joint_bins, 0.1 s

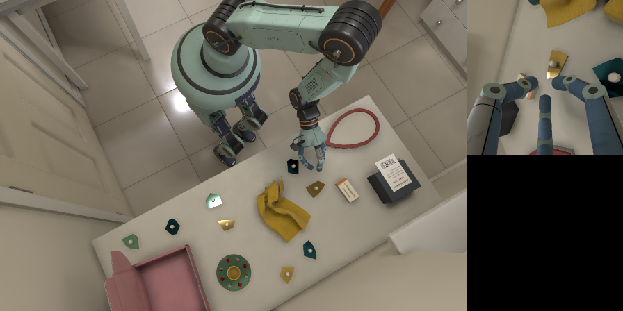R joints -6 43 141 -146 62 8, 427 -77 841, 67 -42 -61, -51 34 -79, 22, tips 0 -19 147, 17 9 147, -16 9 147. Torso joints 283. Base. Camera 365 -456 1933, -16 20 -97, 78 63 0

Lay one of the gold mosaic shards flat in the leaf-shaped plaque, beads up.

130 129 126 127 127 127 40 128 128 128 128 128 128 128 128 128 128 128 128 128
